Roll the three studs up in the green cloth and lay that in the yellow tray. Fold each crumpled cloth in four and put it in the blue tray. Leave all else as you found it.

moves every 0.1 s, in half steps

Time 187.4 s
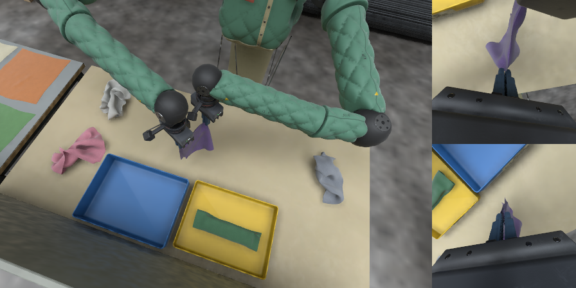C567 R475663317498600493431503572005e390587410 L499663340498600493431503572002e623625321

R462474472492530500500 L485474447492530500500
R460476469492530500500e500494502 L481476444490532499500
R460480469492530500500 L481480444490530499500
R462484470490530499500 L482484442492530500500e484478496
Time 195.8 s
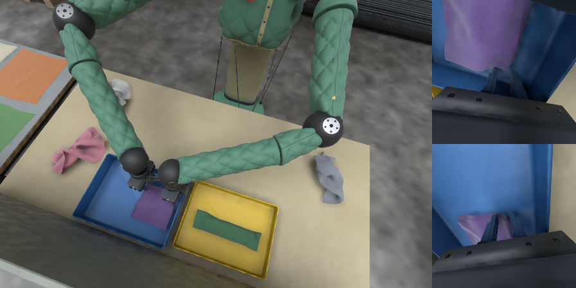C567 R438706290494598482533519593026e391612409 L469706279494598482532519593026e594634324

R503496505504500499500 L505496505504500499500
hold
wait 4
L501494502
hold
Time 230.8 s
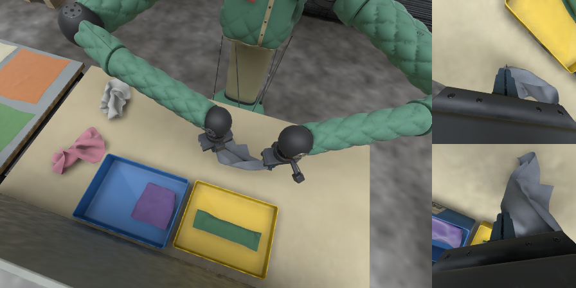C567 R507676320500600500592500540002e406602392 L559670301500600500400500491002e680605336

R476444506e489476510 L477452509500532500500e479492486
R473444510e485480511 L473450510500530500500e471488482
R471438509e484476513 L468448511500530500500e466478479
R466438510 L466444510500530500500e466480481
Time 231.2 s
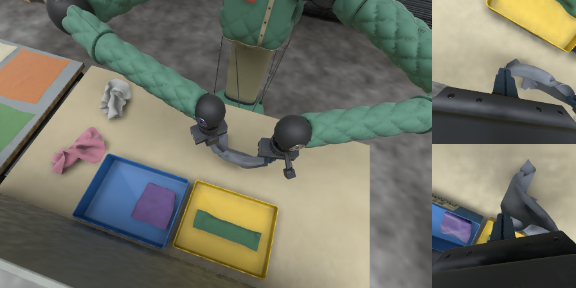C567 R501664321500600500592500540002e401595396 L553659303500600500401500514002e676600334

R463436509500498500500 L464444512500530500500
R460440512 L462446511500530500500
R458438512 L460444512500532500500
R458440512 L458446512500532500500
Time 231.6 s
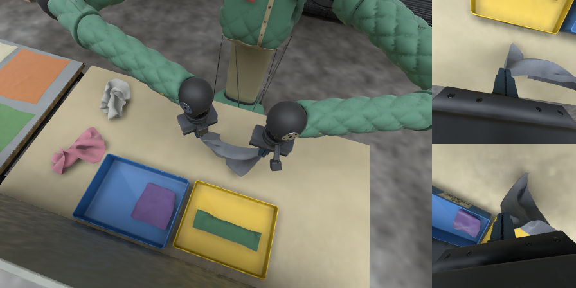C567 R492651323500600500591500541002e396589403 L545648305500600500407500537002e669595330

R458444510 L460450511498530500500
R458448512e481480524 L460454512500530500500
R458454512500498500500e484482523 L460458512500530500500
R458456510 L460462512500532500500
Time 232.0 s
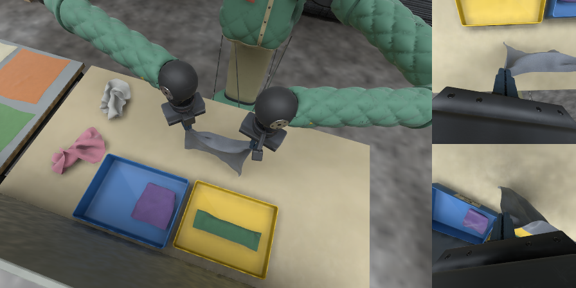C567 R483641325500600500591500542002e391584409 L536639307500600500418500557002e661591327

R460464511 L460468511500532500500e453486484
R460468511 L460472511500532500500
R458472512500498500500 L458476510500534500500
R458472512e487492519 L458476512500536500500
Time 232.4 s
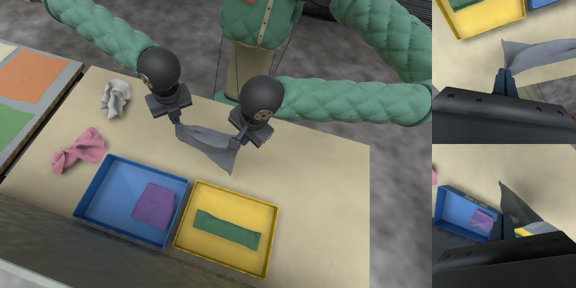C567 R474634327500600500591500542002e386582416 L527634309500600500435500576002e653588324

R460478511e487492519 L460480511498534500500
R463478509 L463480509498534501500
R469484509500498502500 L469486509500528502500
R478484507 L478488507500520500500
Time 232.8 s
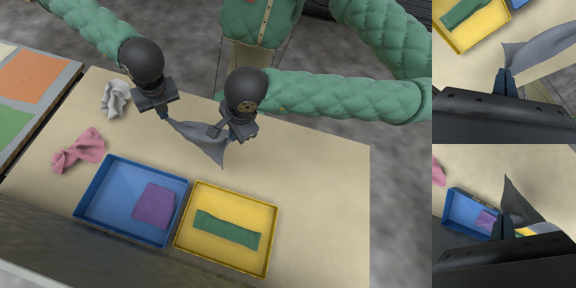C567 R466631329500600500590500543002e383580422 L519630311500600500453500588002e645586322

R489490503 L491492504500510500500
L500496502500504500500
hold
hold
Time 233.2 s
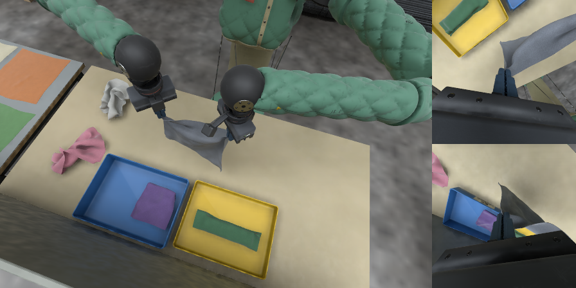C567 R465630329499600500590501543002e382580423 L518630311500600500456500590002e644586322

L501496502
hold
R503496503
R506496501 L503498503
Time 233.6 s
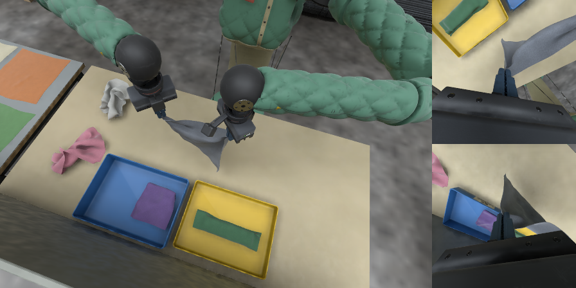C567 R465630329499600500590501543002e382580423 L518630311500600500456500590002e643586322

hold
hold
hold
R501498502
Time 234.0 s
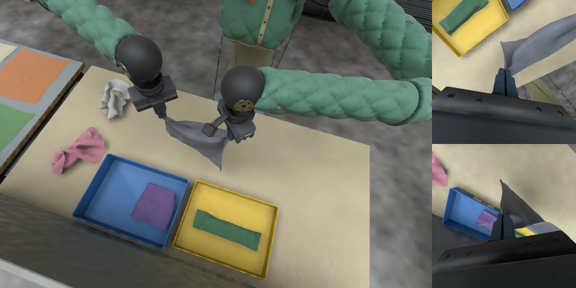C567 R466630328499600500590501543002e382580423 L518630311500600500456500590002e644586322

hold
hold
hold
hold
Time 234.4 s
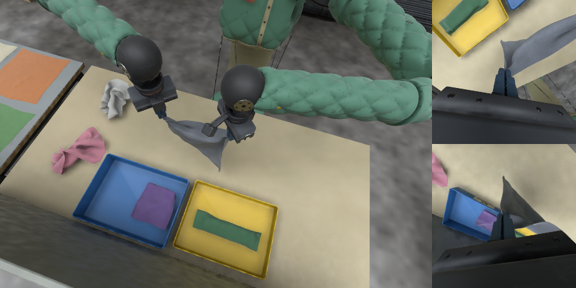C567 R466630329499600500590501543002e382580423 L518630311500600500456500590002e644586322

hold
hold
hold
hold
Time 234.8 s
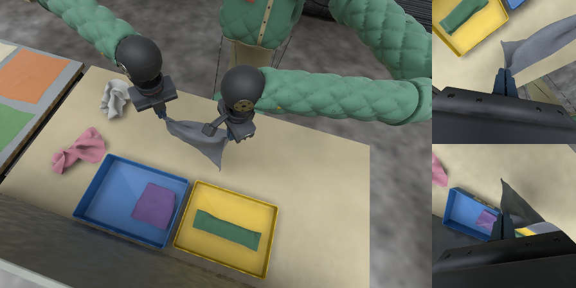C567 R466630329499600500590501543002e382580423 L518630311500600500456500590002e644586322

hold
hold
hold
hold
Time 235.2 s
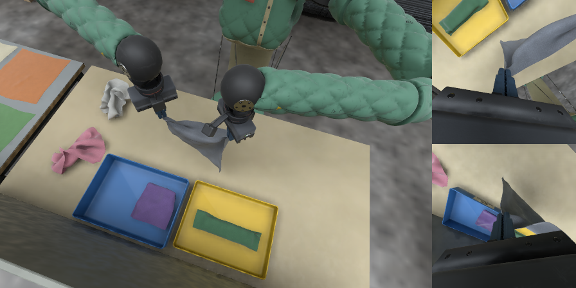C567 R466630329499600500590501543002e382580423 L518630311500600500456500590002e644586322

hold
hold
hold
hold
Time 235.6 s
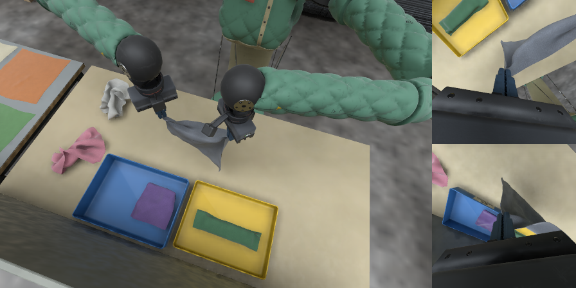C567 R466630329499600500590501543002e382580423 L518630311500600500456500590002e644586322

hold
hold
hold
hold
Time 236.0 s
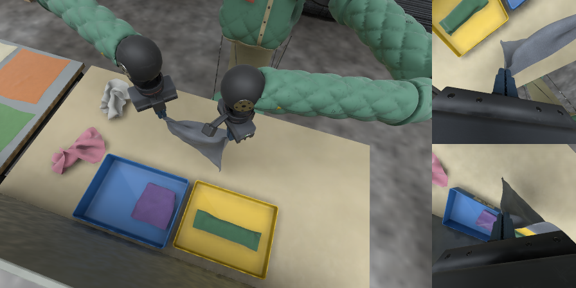C567 R466630329499600500590501543002e382580423 L518630311500600500456500590002e644586322

hold
hold
R506496510500492500500 L506496510500492500500
R508496518500484500500 L508496518500484500500
R508498525500478500500 L510496525500480500500
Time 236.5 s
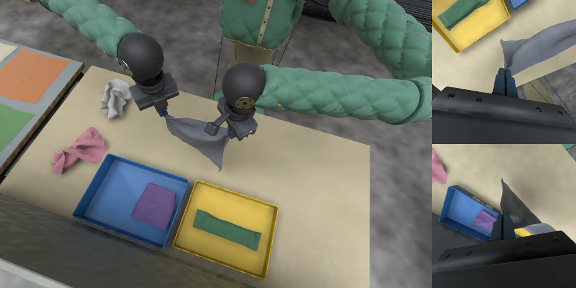C567 R466630330499600500587501549002e382580424 L519630312500600500451500587002e644586322

R510498525500476500500 L510498527500478500500
R512496528500474500500 L509498529500474500500
R513498532500472500500 L511498532500472500500
R512498534500470498500e497504505 L513498532500470500500
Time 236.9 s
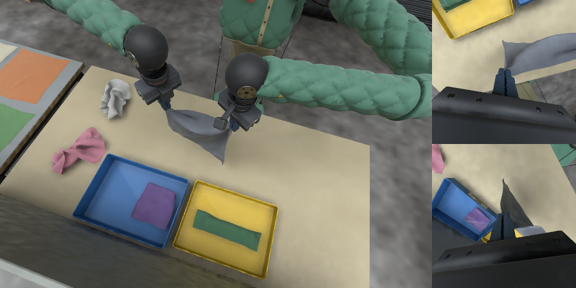C567 R469630337500600500575501567002e380581426 L521630319501600500433501575002e646586323

R514498534502468499500 L514498534502466500500
R513498536502464500500 L515498537502464500500
R515498539500464500500 L515498537500466500500e508498502
R515498539500464500500 L514498541500464500500e508496502
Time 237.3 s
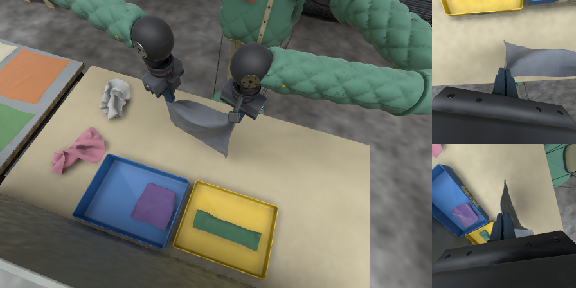C567 R471630345500600500554500584002e378582429 L524630327500600500416500554002e649585323

R515498539500462500500 L514498543500462500500e506500501
R514498541500462500500 L514498541500462500500e506502501
R514498541500462500500 L515498539500462500500e506500501
R516498541500462500500 L515498539500462500500
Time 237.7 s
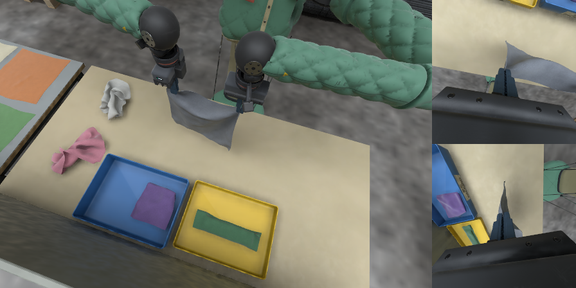C567 R474631353500600500528500596002e377582432 L527630335500600500404500528002e652583324

R516498541500462500500 L514498541500462500500
R515498539500462500500 L514498541502462500500
R515498539502464500500 L515498539502464500500
R515498539502466500500 L513498536500466500500
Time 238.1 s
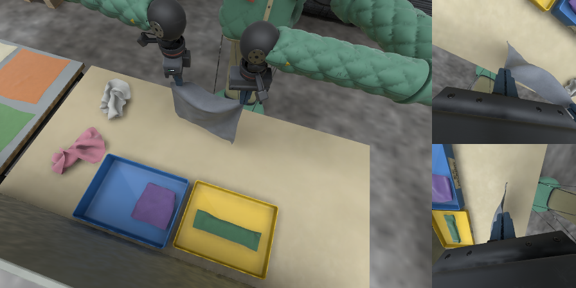C567 R477631361500600500501500600002e375584434 L530631343500600500400500500002e654583325

R513498536500466500500 L513498536500466500500
R514498534500468500500e494502507 L513498536500468500500
R513498532500470500500 L512498534500470500500e500494502
R513496530500472500500 L511498530500472500500
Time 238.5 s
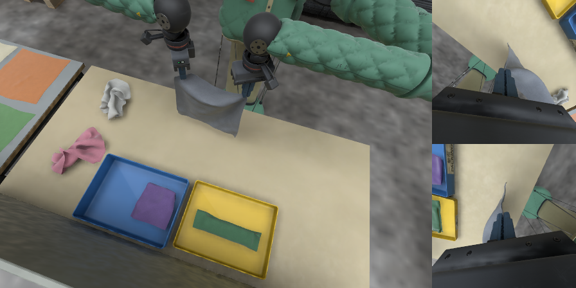C567 R479631368500600500477500597002e375583436 L532631351500600500403500477002e655581326

R512496528500474500500 L512498528500474500500
R510498525500476500500 L510498525500476500500
R509498521500480500500 L509498523500480500500
R508498518500484500500 L508498518500484500500
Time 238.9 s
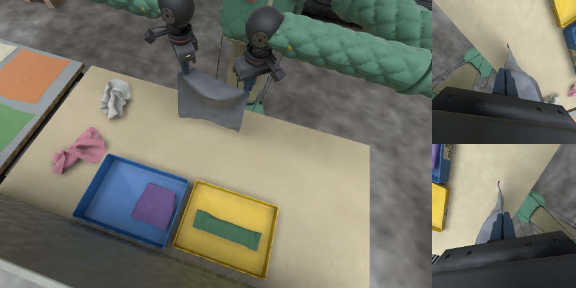C567 R481631373500600500461500592002e374584438 L534631356500600500408500461002e655580326

R506498516500486500500 L507498514500486500500
hold
L503498505
hold
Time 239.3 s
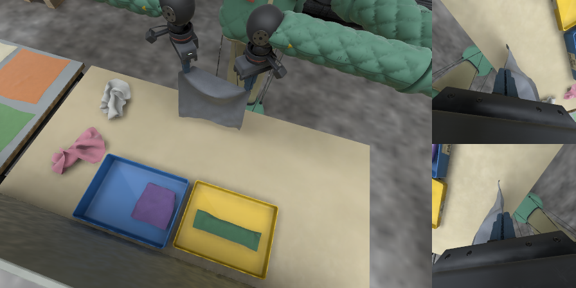C567 R481631375500600500457500590002e374584438 L534631357500600500410500456002e656579326

hold
R503496503
hold
R503496503
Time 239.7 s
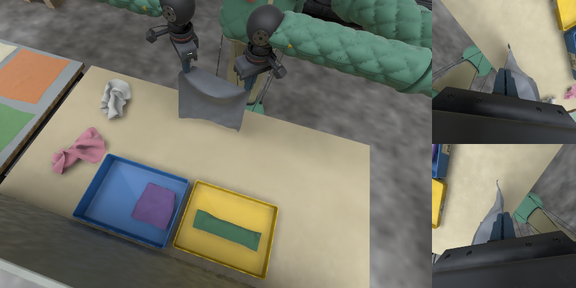C567 R482631375500600500457500590002e374584438 L534631357500600500410500457002e656579326

L503498503
hold
hold
hold
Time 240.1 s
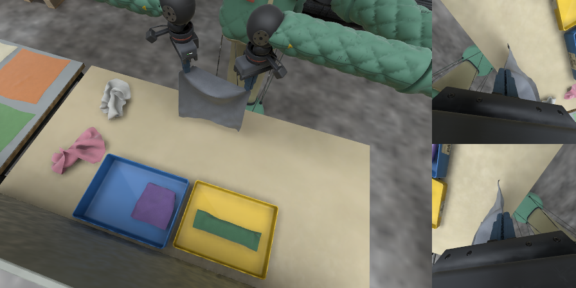C567 R482631375500600500457500590002e374584438 L534631357500600500410500457002e656579326

R502516499 L501516496
R500536494 L500536492
R497546489 L497546489
R496546484e502522492 L495546486
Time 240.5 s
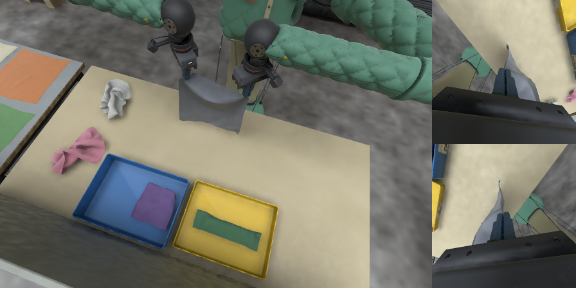C567 R481639373500600500457500590002e374588437 L534639355501600500410501457002e656584326

R496542483 L494542482
R495536478 L494536476e495520497
R492530473 L493530471
R490528466 L492528467
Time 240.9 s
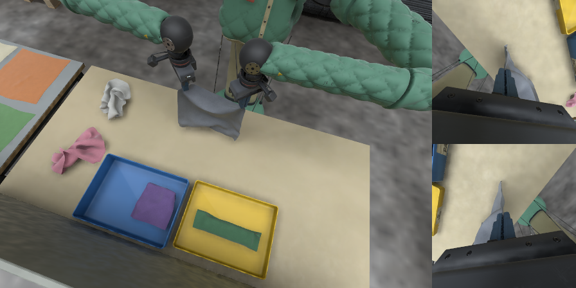C567 R479647367500600500457500590002e374592436 L532648349501600500410501457002e655588325

R487528462 L489530462
R488526460 L488526460
R488526458 L486526457
R488526458 L488526460
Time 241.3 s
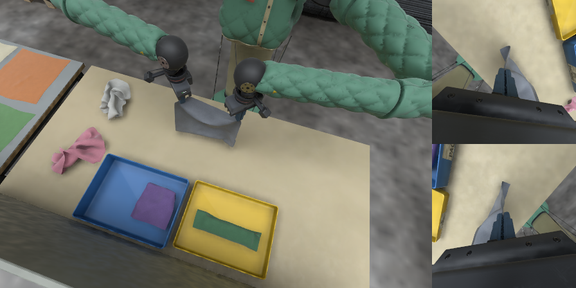C567 R476654357500600500457500590002e375596433 L528654339501600500410501457002e653592324

R488526460 L487526462
R489526462e509512482 L487526462
R489530462 L489530462
R488532460 L489532460e487518495
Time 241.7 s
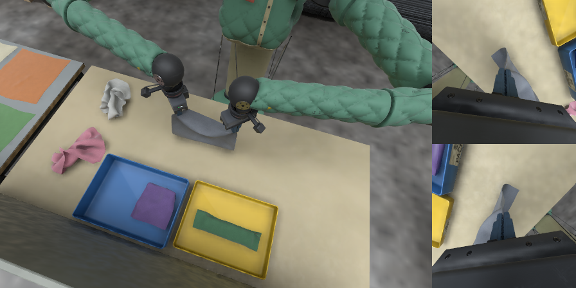C567 R473661348500600500457500590002e377598430 L525661330501600500410501457002e651596323

R488534458 L488534458e481516493
R488534456 L486534457
R486534457 L486536457
R486532459 L486534457
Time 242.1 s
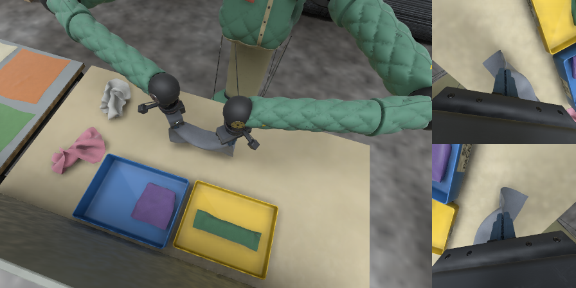C567 R469669339500600500457500590002e379602427 L522669321501600500410501457002e648599322

R489532462 L489532462
R490528465 L490528466
R492520473 L492520473
R494516482 L495514480
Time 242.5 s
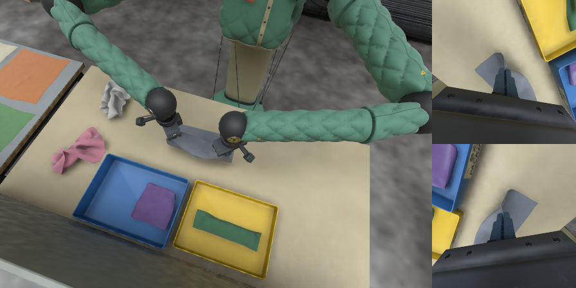C567 R467675331500600500457500590002e381605423 L520675314500600500410501457002e645603322

R498508491 L499506489
L500500498
hold
hold
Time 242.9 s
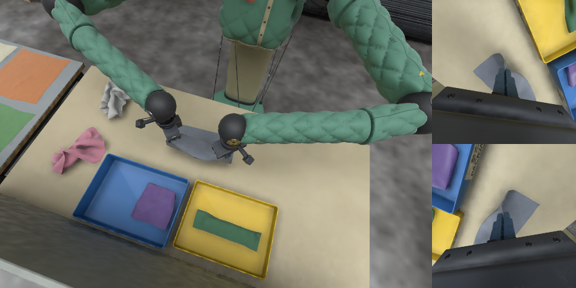C567 R467676331500600500457500590002e381606423 L519676313500600500410500457002e644604322

hold
hold
R500496500
R500498498
hold
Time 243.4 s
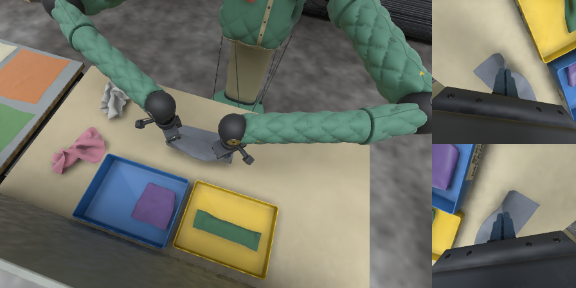C567 R466676330500600500457500590002e381606423 L519676313500600500410500457002e644604322

hold
R501496502
hold
R502500507 L502500507
R503508513500498500500e503502495 L504508516500498500500
R505514522 L506516526e498510500
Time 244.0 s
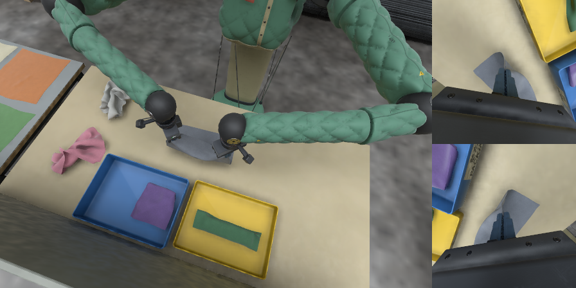C567 R466677331500600500456500590002e381606423 L520677314500600500410500456002e644604322

R506518526500498500500 L508520533500498500500
R507524531500498500500 L510522535500498500500
R506526533500498500500 L511528538500498500500
R506526533500498500500 L511528538
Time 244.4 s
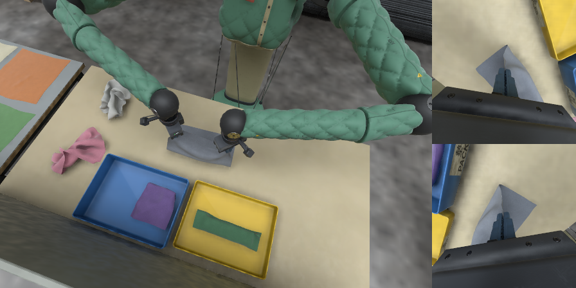C567 R468683337500600500455500589002e379608426 L521683321500600500411500455002e646607322

R505526530500498500500 L509526537500498500500
R505528530500496500500 L508526533500496500500
R505526530 L506528533e494520500
R505526530 L506528533e494520500
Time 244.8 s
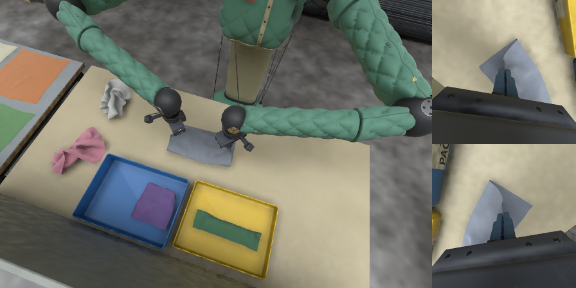C567 R468688343500600500454500589002e378611429 L523688328501600500412500453002e646610323

R505528528500498500500 L507526531500498500500e494520500
R503530528 L507528531e494522500
R503528528500498500500 L505530528500498500500e494522500
R506530526500498500500 L506532526502498500500
